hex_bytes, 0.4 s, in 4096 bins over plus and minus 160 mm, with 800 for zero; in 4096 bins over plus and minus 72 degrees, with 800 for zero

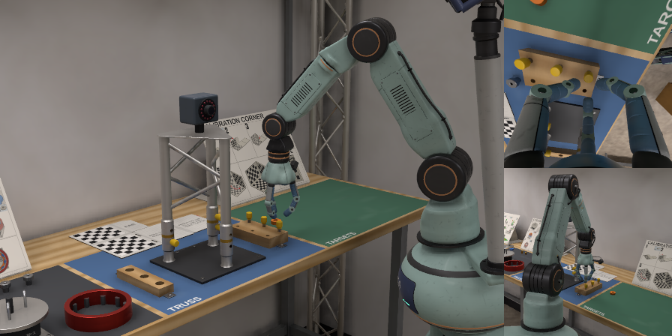R 69 606 1855, -1 100 3, 47 3 -88, 29, tips 0 -22 147, 20 12 146, -20 12 146. Base. Camera 698, 0 25 97, 100 1 0

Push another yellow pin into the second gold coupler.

8337BD80D7CE7FA82BCB2800800800800800800800800800800800800
